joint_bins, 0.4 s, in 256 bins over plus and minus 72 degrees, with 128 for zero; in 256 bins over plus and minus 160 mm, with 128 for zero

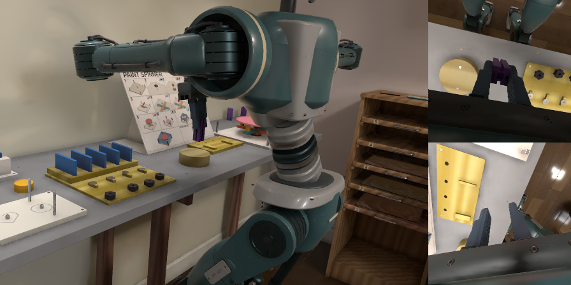R joints 65 98 -62 133 -85 90 96, 285 -379 179, 0 0 -100, -87 -50 0, 29. L joints 81 15 -84 119 98 -94 104, 253 -4 153, -24 0 -97, 0 100 0, 23. Torso joints 390. Base. Camera -386 874 389, 54 -81 -25, -81 -57 10

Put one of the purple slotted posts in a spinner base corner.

128 128 128 128 128 128 128 67 128 128 128 128 128 128 128 28 128 128 91 128
